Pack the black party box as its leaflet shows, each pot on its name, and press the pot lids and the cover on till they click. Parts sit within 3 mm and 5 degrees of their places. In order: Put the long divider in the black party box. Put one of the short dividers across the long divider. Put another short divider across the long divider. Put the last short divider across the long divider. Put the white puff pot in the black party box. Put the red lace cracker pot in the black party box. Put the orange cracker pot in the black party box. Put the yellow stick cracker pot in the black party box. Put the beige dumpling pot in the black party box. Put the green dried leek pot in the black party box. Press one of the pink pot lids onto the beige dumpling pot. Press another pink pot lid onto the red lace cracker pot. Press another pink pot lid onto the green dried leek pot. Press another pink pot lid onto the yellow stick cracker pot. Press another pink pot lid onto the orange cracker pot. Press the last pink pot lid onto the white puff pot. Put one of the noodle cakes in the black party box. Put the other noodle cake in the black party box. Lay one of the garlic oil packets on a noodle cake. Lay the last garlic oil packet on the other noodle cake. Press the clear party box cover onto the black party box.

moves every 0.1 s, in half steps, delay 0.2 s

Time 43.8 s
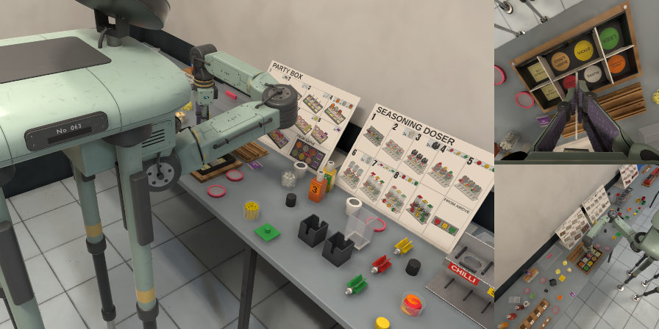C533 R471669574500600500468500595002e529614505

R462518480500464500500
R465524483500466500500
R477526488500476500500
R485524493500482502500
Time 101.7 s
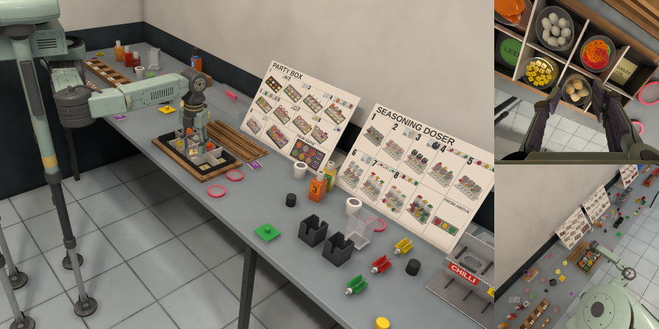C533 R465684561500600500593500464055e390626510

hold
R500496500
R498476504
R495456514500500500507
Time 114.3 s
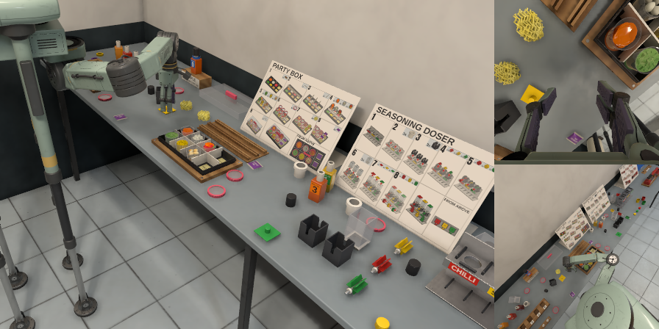C533 R434675627500600499485499401069e420613535

R478500610e553490607
R480500611e544490610
R478502612e538494614
R478500612e530496615
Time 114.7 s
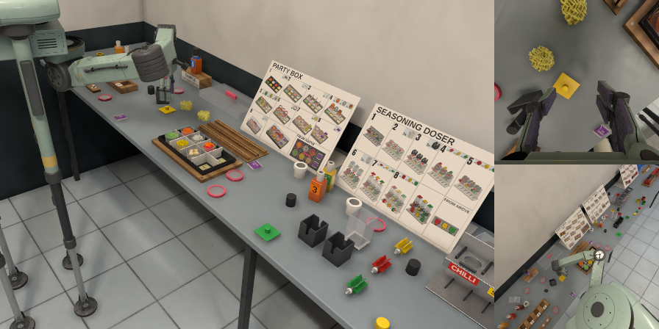C533 R430675650500600499485499401069e433609557

R478500612e522498614
R478500612e514500614
R478500612e506502613
R480500609e498506610
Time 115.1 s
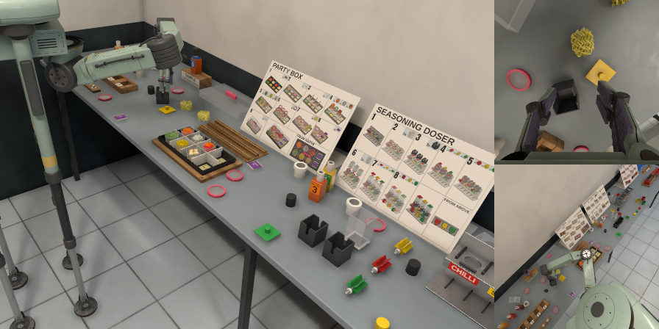C533 R425675674500600499485499401069e440608582

R480500613
R480502611
R480502609
R480500611
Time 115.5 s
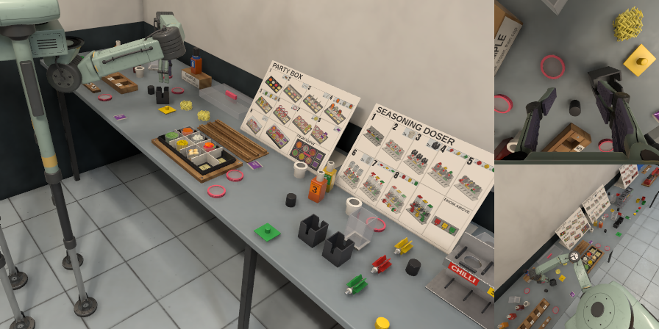C533 R420675697499600499485499401069e440609606

R480500611
R480500609
R480502611
R480502609
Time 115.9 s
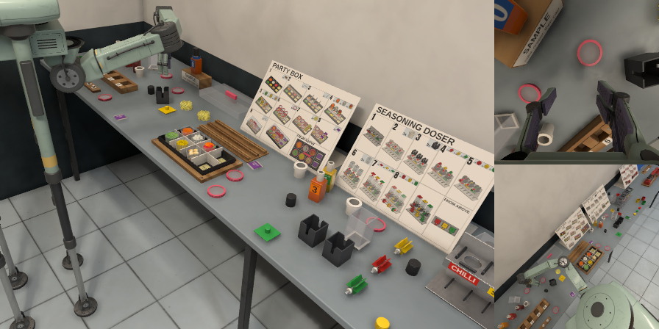C533 R416675720499600499485499401069e433611629

R483502601
R486500591
R490500571
R491500551
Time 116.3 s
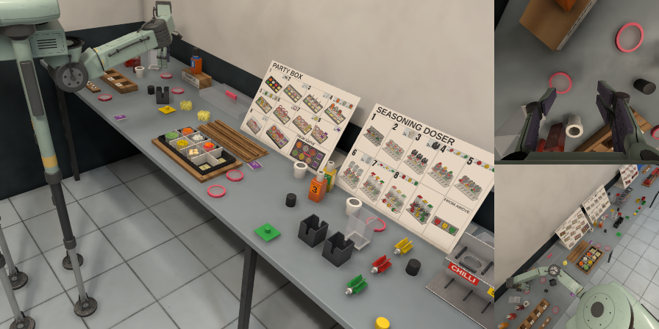C533 R411675742499600499485499401069e421615651

R500502524
hold
hold
hold
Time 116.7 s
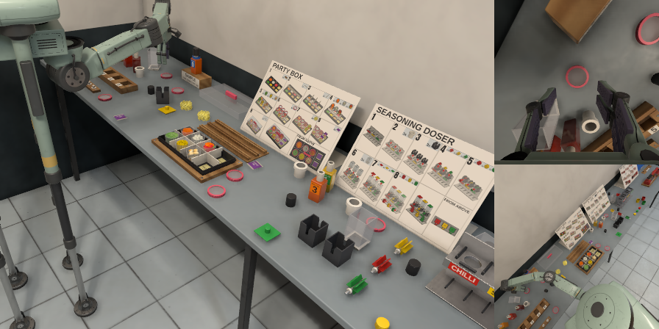C533 R409675751500600499485499401069e411618661

R500500500
hold
R502508500
R502526498
R504544496
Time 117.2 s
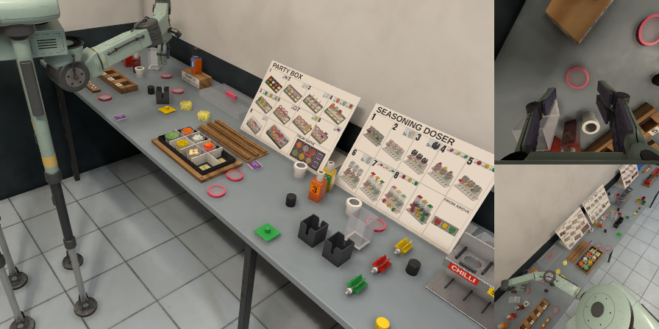C533 R410675751500600500485500401069e411618661

R506558497
R506560497
R502554498
R500542500
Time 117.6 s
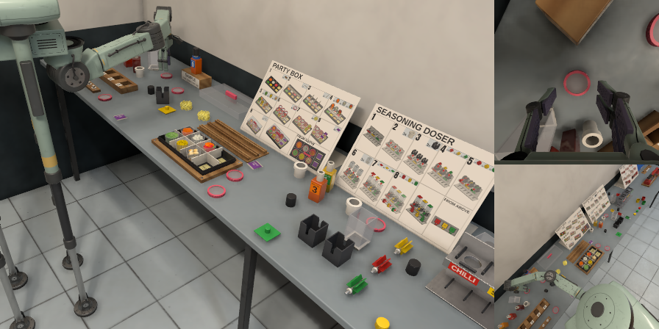C533 R411685751500600500485500401069e413622660

R500532500
R500518500
R500510500
hold
